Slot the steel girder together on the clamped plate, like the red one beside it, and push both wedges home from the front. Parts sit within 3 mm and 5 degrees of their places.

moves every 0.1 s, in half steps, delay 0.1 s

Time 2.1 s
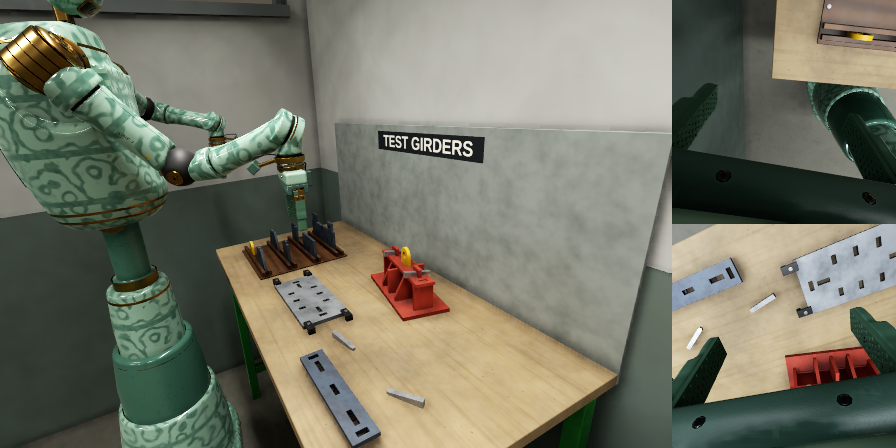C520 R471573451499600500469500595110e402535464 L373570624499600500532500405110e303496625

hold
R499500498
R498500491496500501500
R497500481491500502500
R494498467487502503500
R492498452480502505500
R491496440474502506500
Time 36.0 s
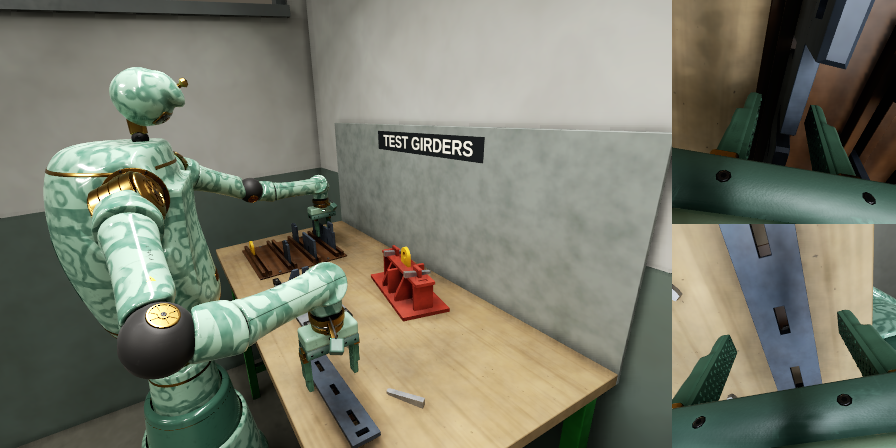C520 R488639394500600500410500456090e439571342 L475641608499600501411500455040e413576572

hold
L500498500500500498460
hold
L500498502500500500500
hold
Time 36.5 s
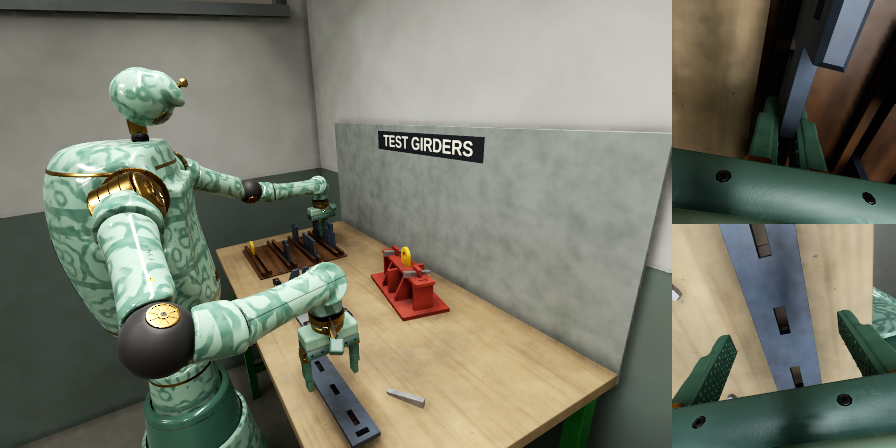C520 R488639394500600500410500456090e439571342 L475641607500600501411500455010e412577572

L500496502
L500484500
L500466500
L500442498
L501426490
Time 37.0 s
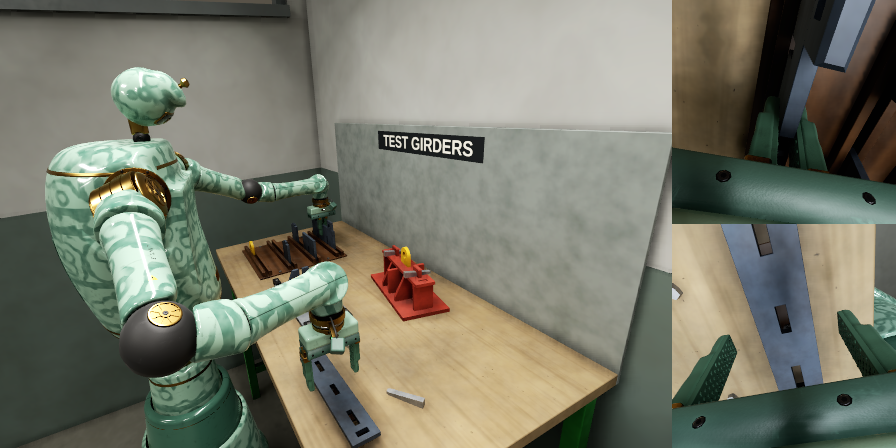C520 R488639394500600500410500456090e439571342 L475638608499600501411500455010e411577572

L498408468
L496406445
L493420422
L491442405
L493454397
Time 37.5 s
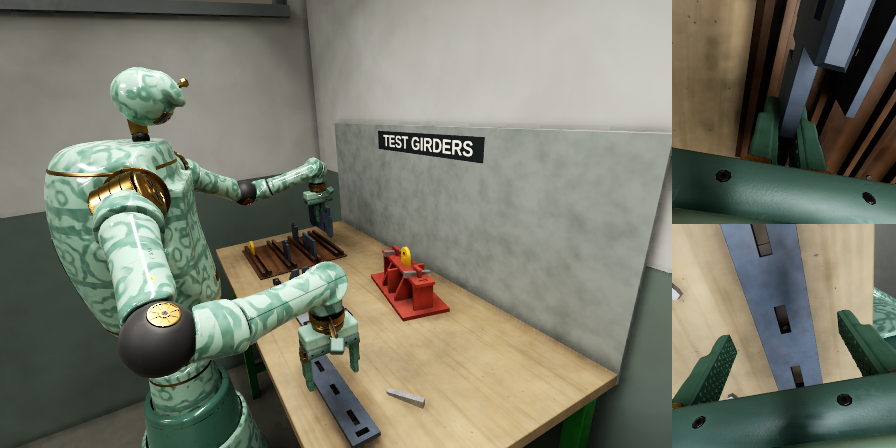C520 R488639394500600500410500456090e439571342 L474620594499600501411500454010e406580575

L494462395e489496510
L491470392e492486514
L489476390e499484510
L490478388e510488501
L491480390e516492494
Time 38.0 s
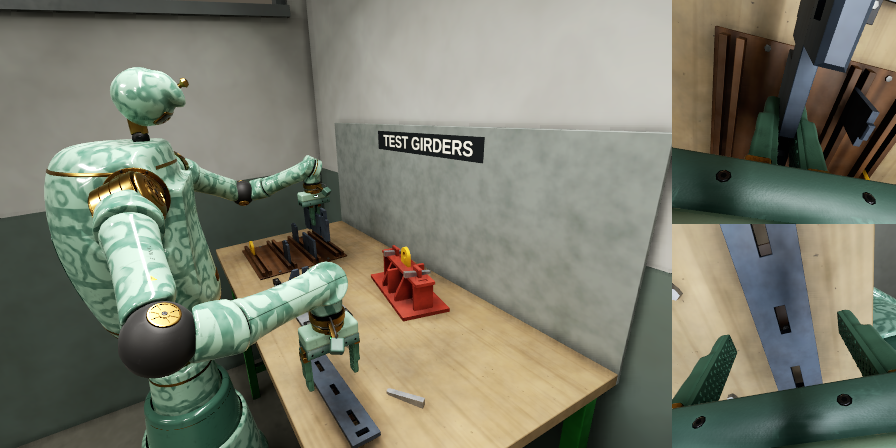C520 R488639394500600500410500456090e439571342 L472614566499600502411500454010e403580577

L491484390e524494488
L492484388e529492483
L490486388e533492477
L490486388e536492472
L489490390e540494467
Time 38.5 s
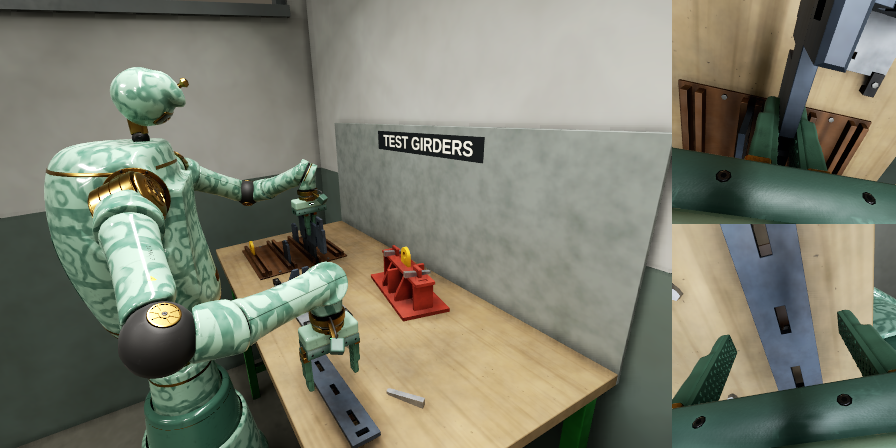C520 R488639394500600500410500456090e439571342 L469613537499600502411500454010e409579573

L491490390498502500500e543494461
L491492390e545496454
L491496390e542498449
L490502396e537504445
L490508409e530508446
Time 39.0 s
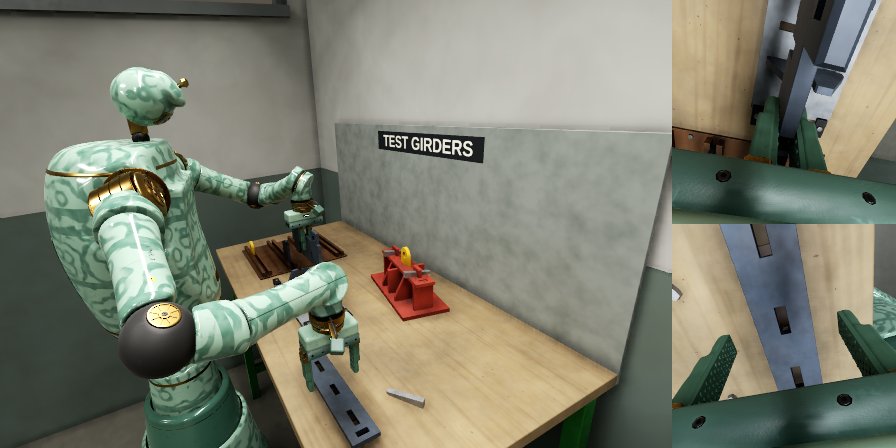C520 R488639394500600500410500456090e439571342 L468615508500600501411500455010e421579561

L492512436e517512459
L495512464e505512474
L498504485e501506490
Le502498500
hold
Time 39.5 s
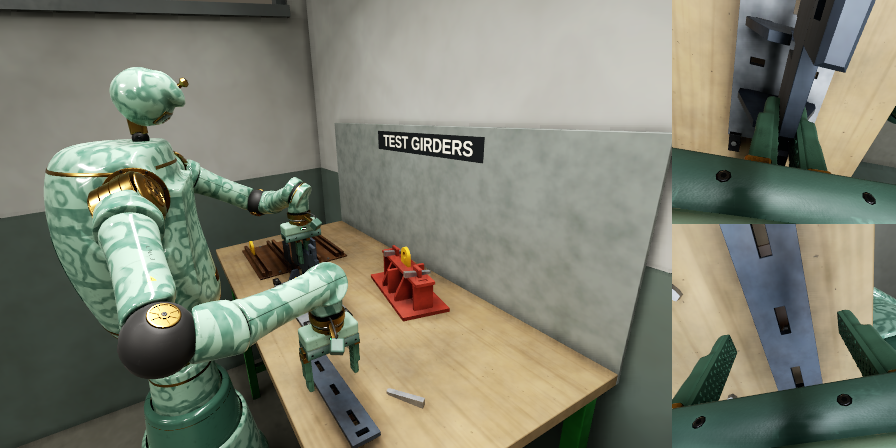C520 R488639394500600500410500456090e439571342 L467620496500600501411500455010e424583551

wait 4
L498490500
hold
hold
L496492499
L497496497
L496504499
L498508500
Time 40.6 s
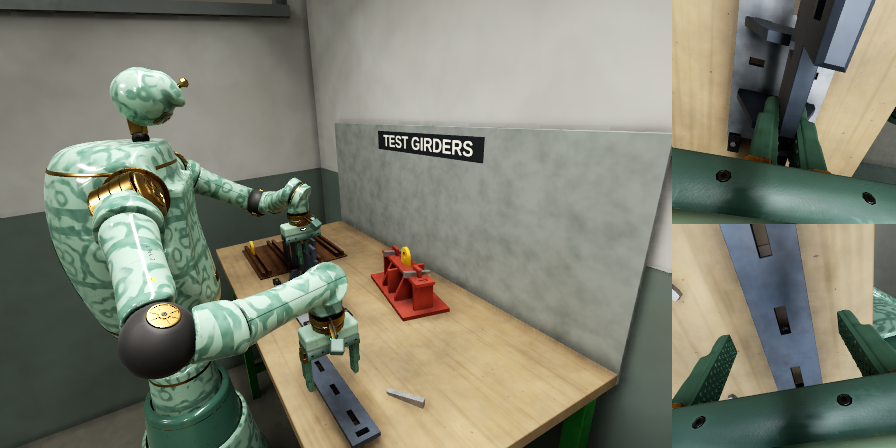C520 R488639394500600500410500456090e439571342 L466620496500600501411500455010e424584551

L498514500
L498522500
L498532500
L498538500
L498540500
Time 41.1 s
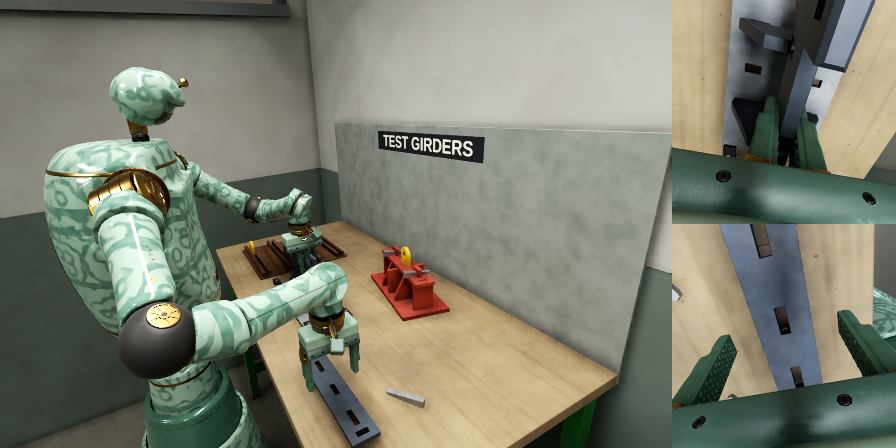C520 R488639394500600500410500456090e439571342 L466629496500600501411500455010e421590549

L498536500
L498526500
L498516500500500500500
L498510500
L498506500
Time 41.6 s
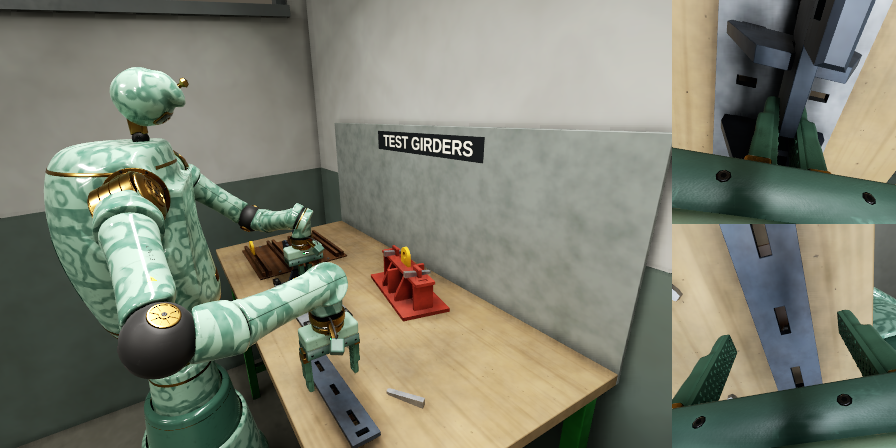C520 R488639394500600500410500456090e439571342 L466639496499600501411500455010e416596546

L498504500
L498502500
hold
L498494500
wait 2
L498502500500500500522
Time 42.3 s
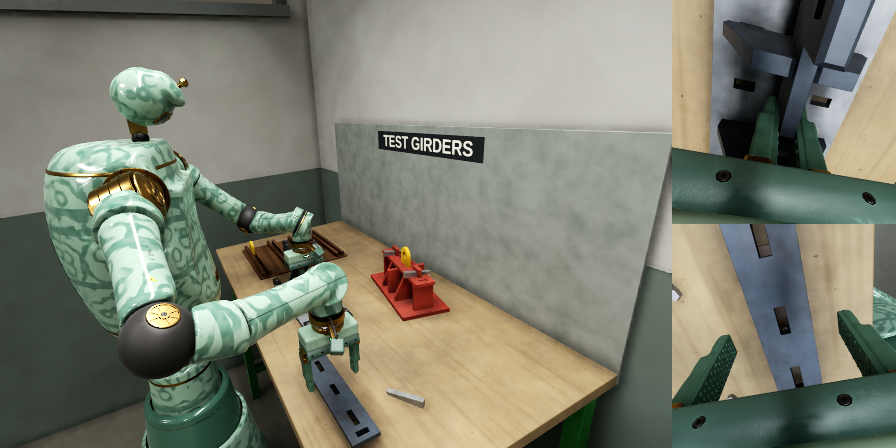C520 R488639394500600500410500456090e439571342 L466642496499600501411500455010e415597545

hold
hold
hold
L500492502
L498476501
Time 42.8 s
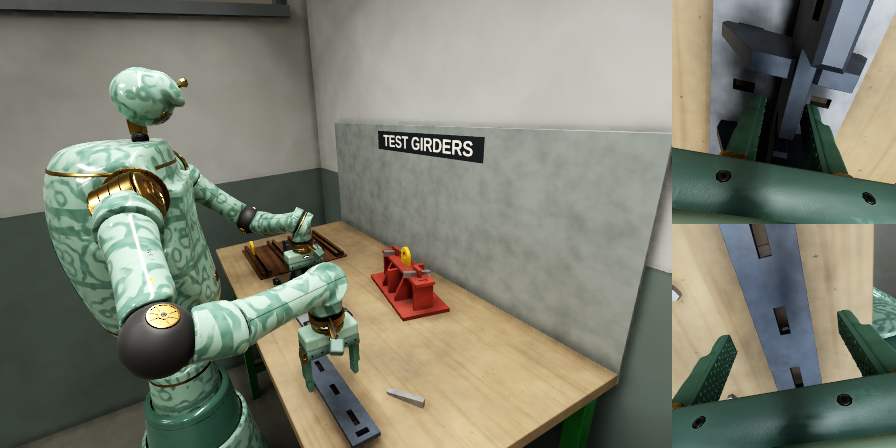C520 R488639393500600500410500456090e439571342 L466642496499600501411500455032e415597545

L498456500
L500436500
L499422504500500500508e529456522
L497418512e530448528
L497428536e518448544
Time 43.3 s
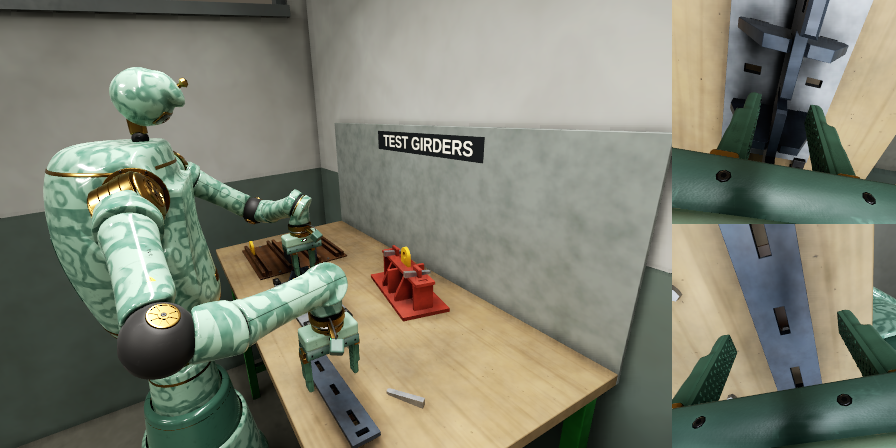C520 R488639393500600500410500456090e439571342 L466627496500600501411500455040e420590549

L496448571e492460562
L493468597e469476573
L491482607e455488571
L490492609e449494563
L492498610e444498556
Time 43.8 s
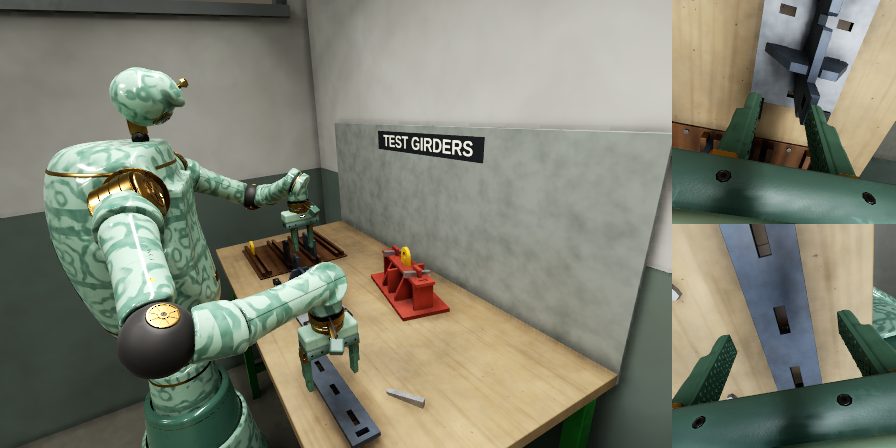C520 R488639394500600500410500456090e439571342 L464616518500600500411500455040e416581565

L492502610e444502550
L492504610e445502544
L493506608e447502536
L493506608e449502530
L493508608e453504523
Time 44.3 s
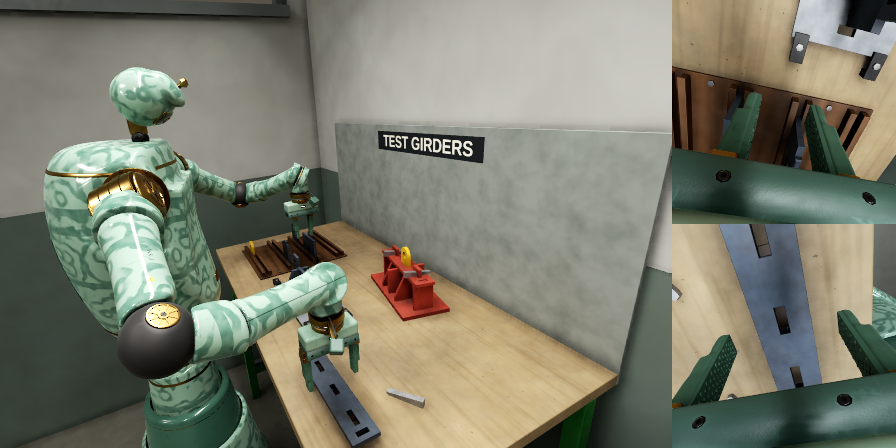C520 R488639394500600500410500456090e439571342 L462617548500600500411500455040e401582577

L492510610e458504518
L491512605e463506515
L493514599e471506509
L496514581e481508503
L496516555
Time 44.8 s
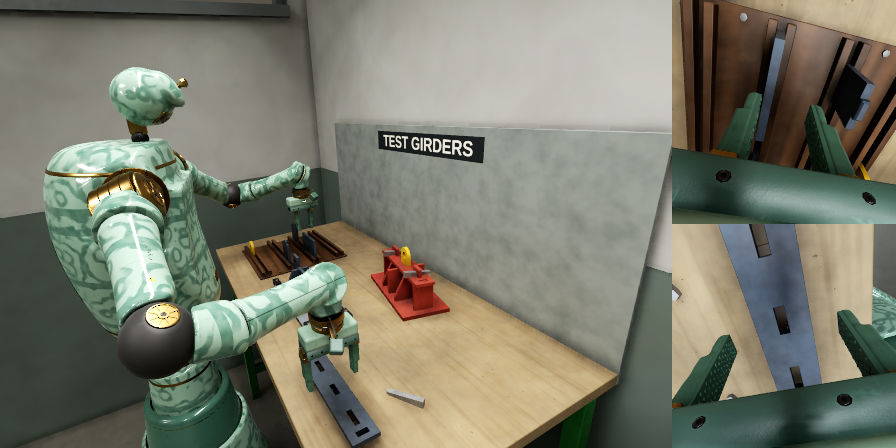C520 R488639394500600500410500456090e439571342 L460620576499600500411499455040e391583582

L497514528
L499506510500500498500
hold
hold
hold
hold
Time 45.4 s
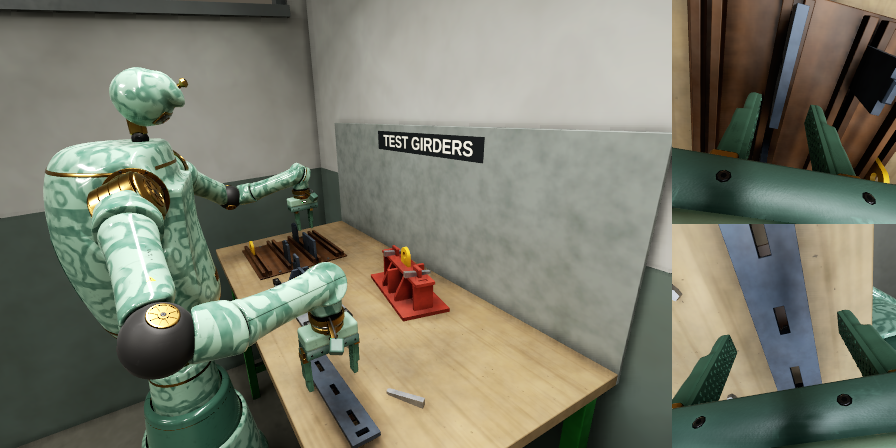C520 R488639394500600500410500456090e439571342 L459622581500600500411500455040e389584582

L500500498
hold
hold
hold
L501512502
L501528502500500502500
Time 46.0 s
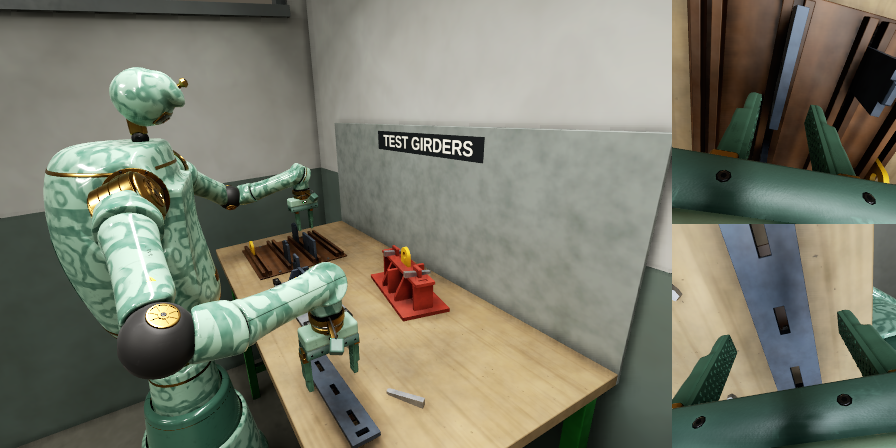C520 R488639394500600500410500456090e439571342 L459623581500600500411500455040e389584582

L501548502
L501556502
L500548500
L498534500
L498516500
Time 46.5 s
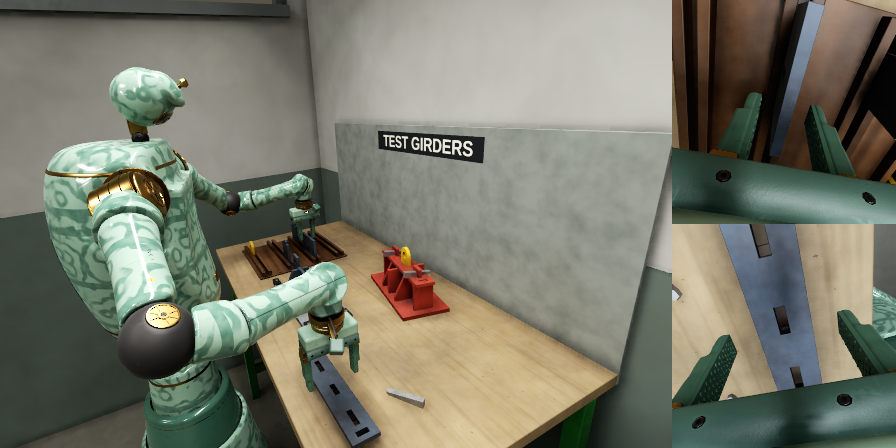C520 R488639394500600500410500456090e439571342 L460634582499600500411499455040e389590577

hold
L500500500
L500500500500500500460
hold
hold
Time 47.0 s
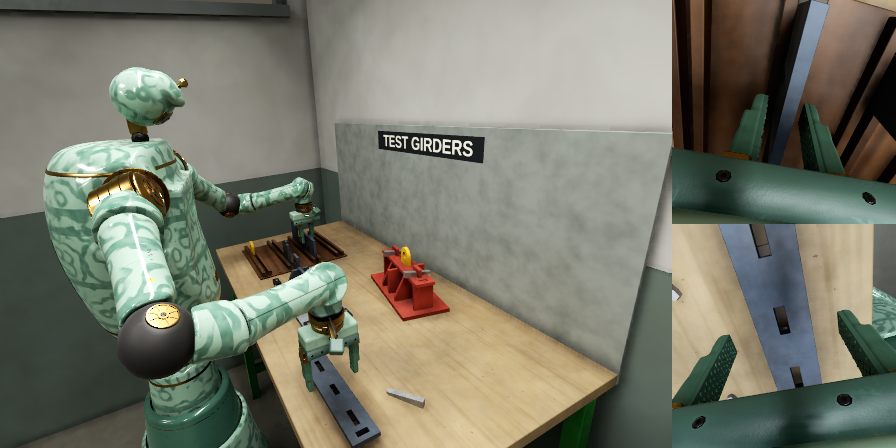C520 R488639394500600500410500456090e439571342 L460637582499600500411499455013e389591577

hold
L500496500
L500482500
L499466498500498500500
L501450488500494498500
L500444477500488500500
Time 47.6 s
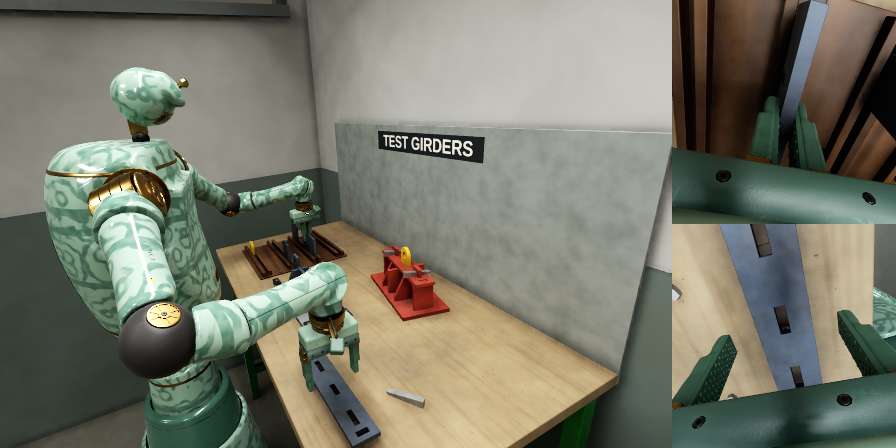C520 R488639394500600500410500456090e439571342 L460634582499600500411499455010e389589578

L499440454498478500500e512478511
L500446436498468500500
L501454424498462500500
L502458422498462500500
L500460421498462500500
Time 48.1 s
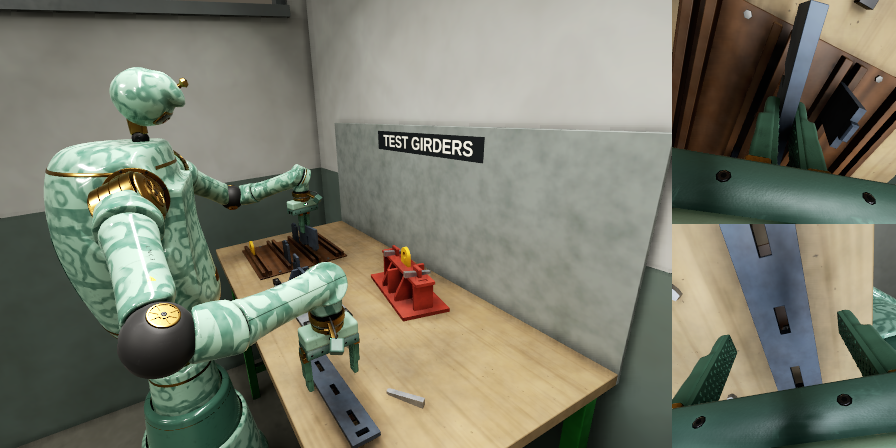C520 R488639394500600500410500456090e439571342 L460621569499600500423499436010e392583581

L499462423498460500500
L499464423498460500500
L501464424498462500500e535478492
L502464422498462500500e540478490
L502466422498462500500
